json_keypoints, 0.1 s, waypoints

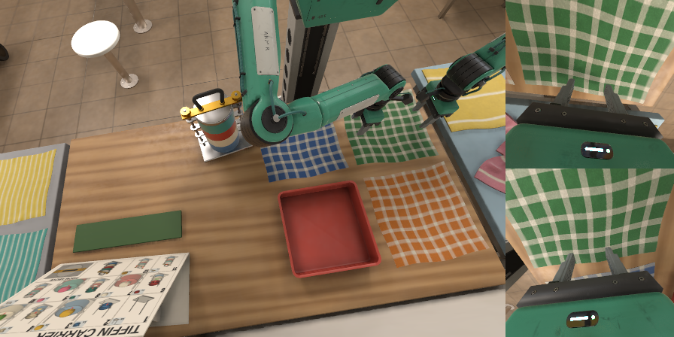R 333 63 33, 0 0 -100, 100 -5 0, 60. L 345 281 35, 0 -1 -100, -100 4 0, 59. Base. Camera 717 -327 763, -36 -1 -93, 15 99 -6
{"right": {"points": [333.3, 63.1, 153.4, 293.4, 65.0, 33.4, 373.2, 61.3, 33.4]}, "left": {"points": [345.2, 281.4, 154.6, 306.0, 282.5, 34.5, 384.9, 279.0, 34.7]}, "base": [0.0, 0.0, 0.000]}

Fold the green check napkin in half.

{"right": {"points": [333.5, 63.2, 140.5, 293.5, 65.4, 20.5, 373.2, 61.1, 20.5]}, "left": {"points": [346.3, 281.5, 141.8, 306.6, 282.3, 22.0, 385.0, 279.7, 21.6]}, "base": [0.2, 0.7, 0.000]}
